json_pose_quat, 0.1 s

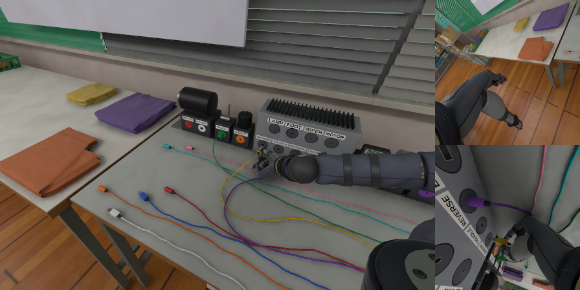R 524 -426 850, 100 -9 -1, -1 0 -100, 3, tips 16 33 124, 16 59 125, 7 44 65, -10 42 58, -22 41 53. L 389 478 1223, 0 0 -100, -100 0 0, 96, tips 15 12 123, 21 -106 124, 4 -106 125, -13 -107 122, -28 -104 102. Base. Head -28 38. Camera 126 -40 1306, 69 -37 -62, -47 -88 0
{"right": {"position": [0.524, -0.426, 0.850], "rotation": [0.473, -0.479, 0.524, -0.522], "gripper": 0.003, "thumb": [0.016, 0.033, 0.124], "index": [0.016, 0.059, 0.125], "middle": [0.007, 0.044, 0.065], "ring": [-0.010, 0.042, 0.058], "little": [-0.022, 0.041, 0.053]}, "left": {"position": [0.389, 0.478, 1.223], "rotation": [0.000, -0.707, 0.707, 0.000], "gripper": 0.096, "thumb": [0.015, 0.012, 0.123], "index": [0.021, -0.106, 0.124], "middle": [0.004, -0.106, 0.125], "ring": [-0.013, -0.107, 0.122], "little": [-0.028, -0.104, 0.102]}, "base": [0.000, 0.000, 0.000], "head": [-0.489, 0.666]}

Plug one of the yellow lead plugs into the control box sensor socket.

{"right": {"rotation": [0.472, -0.480, 0.524, -0.522], "gripper": 0.000, "thumb": [0.017, 0.040, 0.123], "index": [0.016, 0.053, 0.123], "little": [-0.021, 0.040, 0.054]}, "base": [0.000, 0.000, -0.001], "head": [-0.487, 0.666]}
